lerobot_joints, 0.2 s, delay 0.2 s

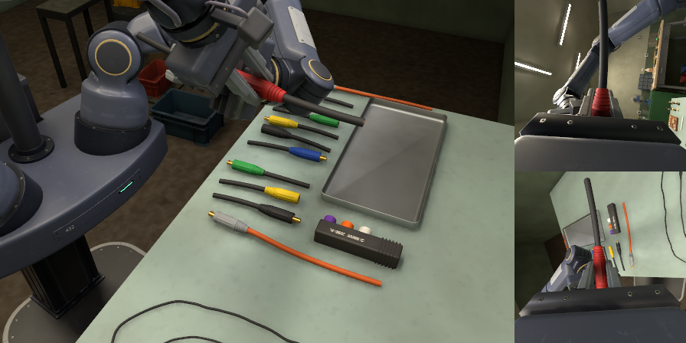R joints -20 29 17 69 -1 68 36, 502 57 351, 15 55 -82, -1 -83 -56, 21. L joints 37 55 64 96 52 72 150, 421 13 375, -33 -84 44, -2 -46 -89, 21. Torso joints 478. Camera 776 -342 640, -42 62 -66, 82 57 1
{"right_j1.pos": -20.1, "right_j2.pos": 29.1, "right_j3.pos": 16.7, "right_j4.pos": 68.5, "right_j5.pos": -1.4, "right_j6.pos": 68.4, "right_j7.pos": 35.9, "right_grip.pos": 19, "left_j1.pos": 36.9, "left_j2.pos": 55.4, "left_j3.pos": 64.3, "left_j4.pos": 95.7, "left_j5.pos": 52.5, "left_j6.pos": 72.1, "left_j7.pos": 149.9, "left_grip.pos": 19, "t1.pos": 478.5}

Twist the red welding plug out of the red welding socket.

{"right_j1.pos": -19.0, "right_j2.pos": 28.3, "right_j3.pos": 17.6, "right_j4.pos": 71.2, "right_j5.pos": 0.8, "right_j6.pos": 65.1, "right_j7.pos": 35.3, "right_grip.pos": 0, "left_j1.pos": 35.7, "left_j2.pos": 58.4, "left_j3.pos": 65.1, "left_j4.pos": 94.5, "left_j5.pos": 53.1, "left_j6.pos": 73.3, "left_j7.pos": 147.4, "left_grip.pos": 0, "t1.pos": 478.5}
